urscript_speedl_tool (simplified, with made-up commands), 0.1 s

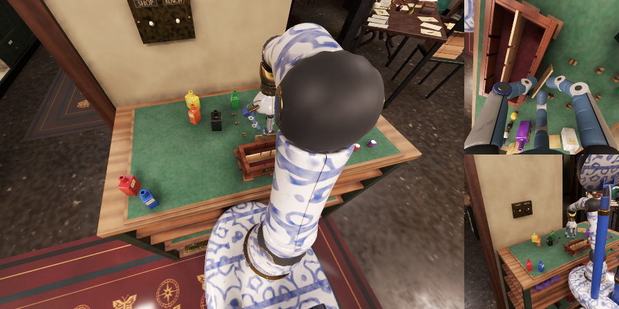R 111 472 441, 1 100 -6, -14 6 99, 18, tips 0 -17 147, 14 9 146, -15 9 146. Base. Head -15 55. Camera 577, 0 82 57, 100 0 0

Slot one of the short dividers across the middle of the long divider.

speedl(in_tool([0.025, 0.046, 0.048, 0.00, 0.00, 0.00]), a=5)
rq_move(223)
set_thumb([0.000, 0.000, 0.000])
set_index([0.000, 0.000, 0.000])
set_middle([0.000, 0.000, 0.000])
set_base([0.000, 0.000, 0.00])
set_head([0.00, 0.00])
